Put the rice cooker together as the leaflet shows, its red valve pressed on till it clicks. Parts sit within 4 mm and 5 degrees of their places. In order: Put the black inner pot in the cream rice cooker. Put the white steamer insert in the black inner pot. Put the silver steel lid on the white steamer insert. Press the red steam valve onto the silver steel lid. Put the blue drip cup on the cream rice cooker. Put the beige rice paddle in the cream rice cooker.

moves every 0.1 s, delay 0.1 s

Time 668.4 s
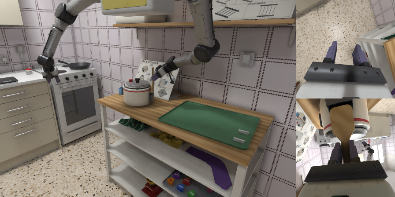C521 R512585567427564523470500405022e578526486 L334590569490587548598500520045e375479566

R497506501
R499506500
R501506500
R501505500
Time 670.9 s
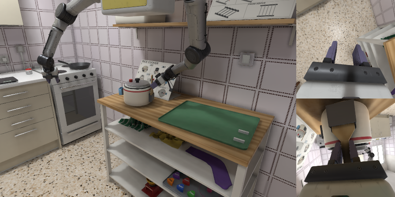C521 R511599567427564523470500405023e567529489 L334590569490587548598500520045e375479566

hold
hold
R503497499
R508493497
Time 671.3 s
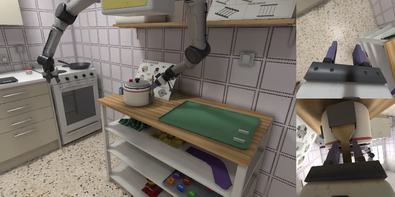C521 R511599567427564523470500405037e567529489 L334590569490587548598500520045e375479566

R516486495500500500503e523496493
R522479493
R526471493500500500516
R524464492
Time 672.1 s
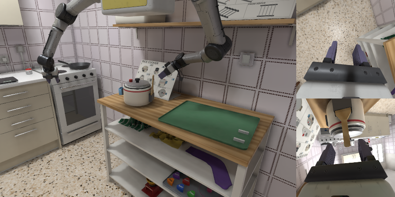C521 R528576562427564523470500405071e591522478 L334590569490587548598500520045e375479566

R506486499
R502494499
hold
hold
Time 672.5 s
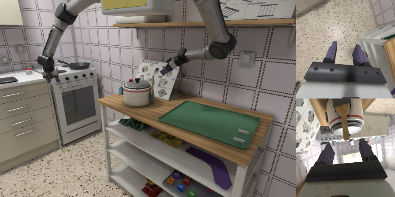C521 R529572561427564523470500405071e593521478 L334590569490587548598500520045e375479566

hold
hold
hold
hold
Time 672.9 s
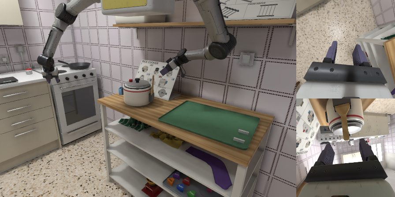C521 R529572561427564523470500405071e593521478 L334590569490587548598500520045e375479566

hold
hold
hold
hold
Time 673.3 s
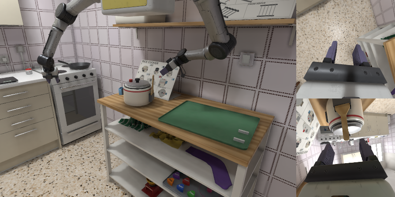C521 R529572561427564523470500405071e593521478 L334590569490587548598500520045e375479566

done
